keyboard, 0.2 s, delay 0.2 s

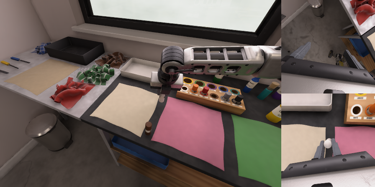R 98 358 363, 5 94 34, 99 0 -13, 23. L -472 230 110, -8 97 25, 95 0 30, 110. Base. Head -8 45. Camera 438, 0 71 71, 100 0 0

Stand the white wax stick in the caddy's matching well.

R> d25 r8 w14 e2 x3
